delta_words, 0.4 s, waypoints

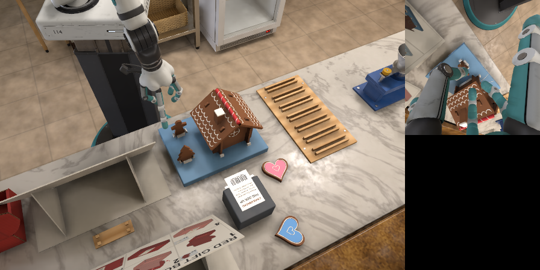R -131 740 636, 12 99 4, 91 -12 39, 38, tips 0 -27 147, 113 -37 129, 15 22 147, -16 22 147, -113 -37 129. Base. Camera 927, -1 83 55, 100 2 0

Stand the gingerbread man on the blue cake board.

R left 2 up 8 away 6 tipaway 0 open 1t500500499i500500500m500501500r499500500l500500500 B500500500
